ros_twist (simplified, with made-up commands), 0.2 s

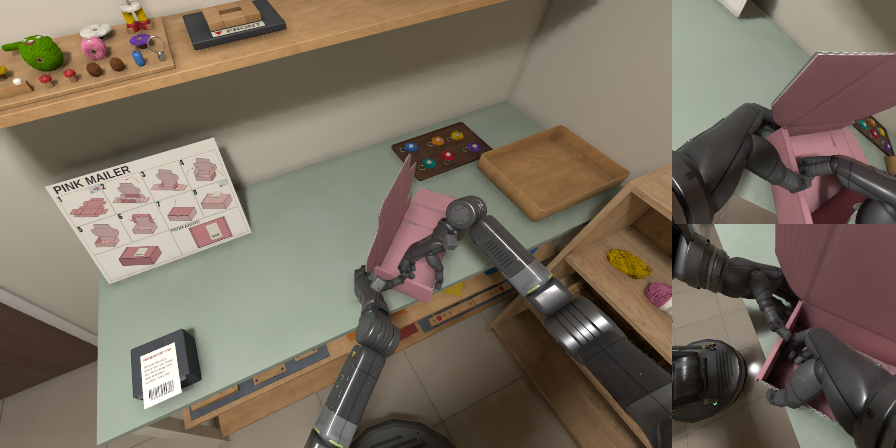R 479 -155 870, -51 3 -86, 56 77 -30, 61, tips 16 7 124, 20 83 125, 4 82 125, -12 78 122, -27 79 109. L 533 -72 879, 48 -78 -40, -74 -61 30, 84, tips 24 10 122, 19 -83 126, 4 -95 125, -12 -100 122, -28 -82 109. Base. Camera 169 130 1640, 58 -13 -80, -28 -96 -4

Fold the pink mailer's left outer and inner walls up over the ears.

right_twist: {linear: {x: 0.000, y: 0.000, z: 0.000}, angular: {x: 0.00, y: 0.00, z: 0.00}}
right_gripper: {position: 0.058}
right_thumb: {thumb_x: 0.000, thumb_y: 0.000, thumb_z: 0.000}
right_index: {index_x: 0.000, index_y: 0.000, index_z: 0.000}
right_middle: {middle_x: 0.000, middle_y: 0.000, middle_z: 0.000}
right_ring: {ring_x: 0.000, ring_y: 0.000, ring_z: 0.000}
right_little: {little_x: 0.000, little_y: 0.000, little_z: 0.000}
left_twist: {linear: {x: -0.001, y: -0.002, z: -0.007}, angular: {x: 0.16, y: -0.25, z: -0.01}}
left_gripper: {position: 0.083}
left_thumb: {thumb_x: -0.001, thumb_y: 0.010, thumb_z: -0.002}
left_index: {index_x: 0.008, index_y: -0.019, index_z: 0.000}
left_middle: {middle_x: 0.000, middle_y: 0.000, middle_z: 0.000}
left_ring: {ring_x: 0.000, ring_y: 0.000, ring_z: 0.000}
left_little: {little_x: 0.000, little_y: 0.000, little_z: 0.000}
cmd_vel: {linear: {x: 0.000, y: 0.000}, angular: {z: 0.00}}
